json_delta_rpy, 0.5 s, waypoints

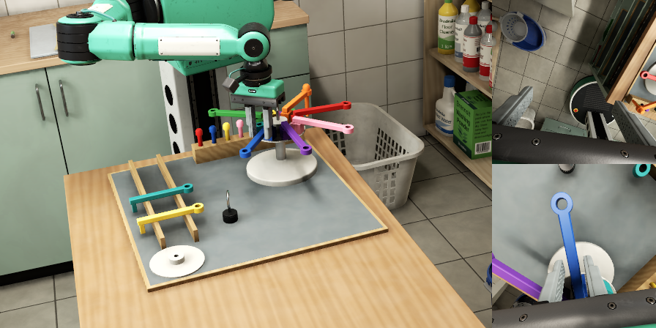R 609 -128 1012, 2 -3 -100, -79 -61 0, 27. L 569 348 1238, 0 0 -100, 0 -100 0, 110. Base. Camera 2109 -819 1794, -81 35 -46, 44 89 -9

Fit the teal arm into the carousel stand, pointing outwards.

{"right": {"position": {"x": -7.9, "y": -33.8, "z": 34.6}, "rotation": {"roll": 0.4, "pitch": 0.0, "yaw": -30.3}, "grip": 0.27}, "left": {"position": {"x": -0.2, "y": 0.3, "z": 0.0}, "rotation": {"roll": 0.0, "pitch": -0.1, "yaw": 0.0}}, "base": {"forward": 0.0, "left": 0.1, "turn_left": 0.0}}
